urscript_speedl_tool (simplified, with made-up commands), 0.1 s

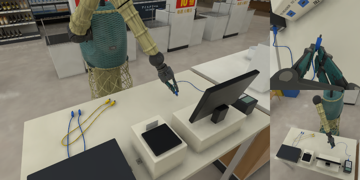R 236 575 807, 53 84 -12, -84 54 9, 11. Base. Camera 1444, -1 58 81, 100 3 0

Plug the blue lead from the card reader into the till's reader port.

speedl(in_tool([0.042, -0.119, 0.102, 1.11, -0.62, -0.51]), a=5)
rq_move(255)
set_base([0.000, 0.000, 0.00])
